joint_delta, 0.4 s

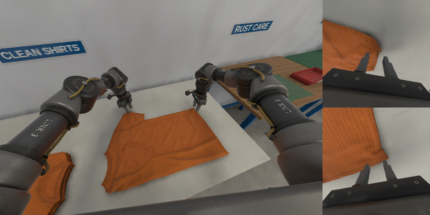R joints 88 21 -118 51 -66 16 -152, 648 -313 53, -1 0 -100, 99 10 -1, 38. L joints 85 0 -127 30 -60 35 25, 680 162 53, -2 -14 -99, 96 -27 2, 38. Torso joints 765. Base. Head -6 48. Camera 129 -8 659, 67 -7 -74, -10 -99 0

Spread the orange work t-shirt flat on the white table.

R492450480431505531478500 L488486431439527586510500 B500500500 E500500
